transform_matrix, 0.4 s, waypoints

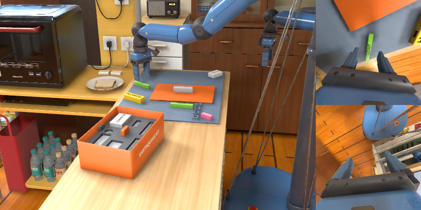R 145 -217 81, 0 0 -100, 0 100 0, 94. L 658 170 63, 0 0 -100, 32 95 0, 55. Base. Camera -187 1694 707, 41 -81 -42, -90 -44 -3
right matrix: -1.000 0.000 0.000 0.145 0.000 1.000 -0.005 -0.217 0.000 -0.005 -1.000 0.081; gripper: 0.094
left matrix: -0.947 0.321 0.002 0.658 0.321 0.947 0.000 0.170 -0.002 0.001 -1.000 0.063; gripper: 0.055
base: 0.000 0.000 0.000

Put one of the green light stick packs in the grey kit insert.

right matrix: -1.000 0.000 0.000 0.145 0.000 1.000 -0.005 -0.218 0.000 -0.005 -1.000 0.081
left matrix: -0.951 0.309 0.002 0.657 0.309 0.951 0.000 0.170 -0.002 0.001 -1.000 0.060
